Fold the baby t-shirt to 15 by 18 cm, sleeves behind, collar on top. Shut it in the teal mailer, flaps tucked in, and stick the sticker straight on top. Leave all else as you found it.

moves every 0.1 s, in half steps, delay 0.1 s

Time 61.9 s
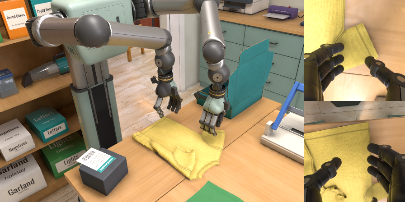C531 R505656486500600500576500565045t500468645i523531647m500530647r477531647e451554445 L550663462498600499572502570036t500528645i523474647m500474647r477474647e549558530

L497508502500498500500
L497508502
L496508501
L496506501
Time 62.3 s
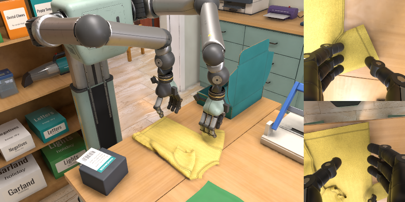C531 R504656486500600500576500565045t500468645i523531647m500530647r477531647e451554445 L550665462498600499571502570036t500528645i523474647m500474647r477474647e549559530

L497506502
L498508501
L498510501
L497508502
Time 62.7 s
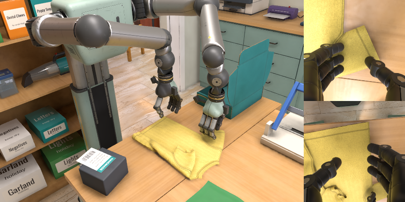C531 R504656486500600500576500565045t500468645i523531647m500530647r477531647e451554445 L550667462498600499571502570036t500528645i523474647m500474647r477474647e549561530

L497508502
L498508501
L498508501
L498506501
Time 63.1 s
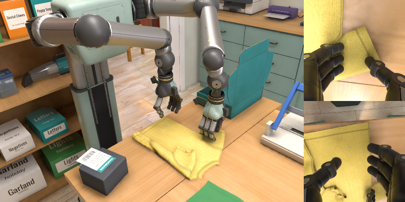C531 R504656486500600500576500565045t500468645i523531647m500530647r477531647e451554445 L550669462498600499571502570036t500528645i523474647m500474647r477474647e549562529

L498508501
L498498501m500500499
Lr500500499
hold
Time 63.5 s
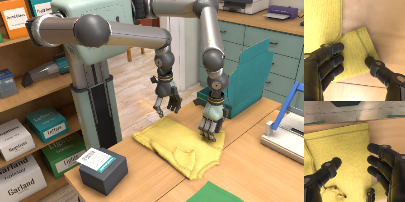C531 R504656486500600500576500565045t500468645i523531647m500530647r477531647e451554445 L550670462498600498571502570036t500527645i523474647m500474647r477474647e549563529

hold
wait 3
L496500501r500500501
L496502501
Lt500501501
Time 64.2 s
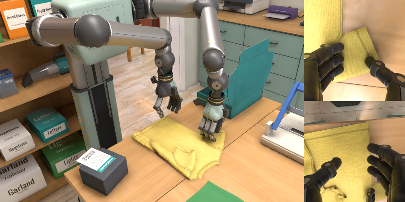C531 R504656486500600500576500565045t500468645i523531647m500530647r477531647e451554445 L550670462498600499571502570036t500528645i523474647m500474646r477474646e549563529

L498504501
hold
Lt500499501i500501500r500501500
L496504501t500498500
L494504499t500492498i500504499m500503500r500505499
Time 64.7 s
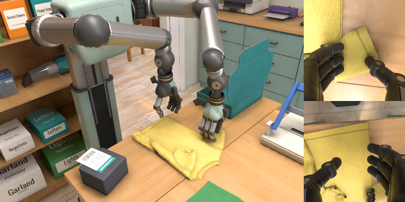C531 R504656486500600500576500565045t500468645i523531647m500530647r477531647e451554445 L550670462499600499571502570035t500527645i523474647m500474646r477475647e549563529

L493504498t500486496i500507499m500507499r500508498
L493504498t500484494i500508498m500508498r500509497
Lt500487495i500508498m500508498r500508498
L493502500t500491498i500506499m500506499r500506499
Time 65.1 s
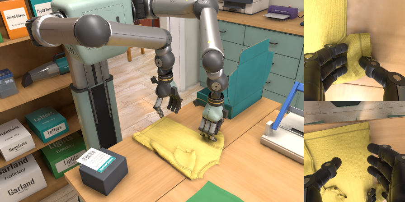C531 R504657486500600500576500565045t500468645i523531647m500530647r477531647e451554445 L550671461498600499571502570016t500514641i523481645m500481645r477482645e549563529

L493502500i500504500m500504500
L494502499i500504500m500503500r500504500
L494502499t500499501
L494504499t500501502i500501501m500501501r500502501
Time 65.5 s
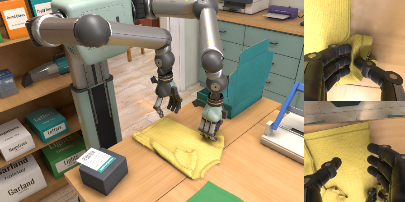C531 R504656486500600500576500565045t500468645i523531647m500530647r477531647e451554445 L549671461498600498571502570004t500508640i523487644m500486644r477488644e548564528

L494504499t500502502r500500501
L494504499
L494504499i500500501m500500501r500500501
L493504498
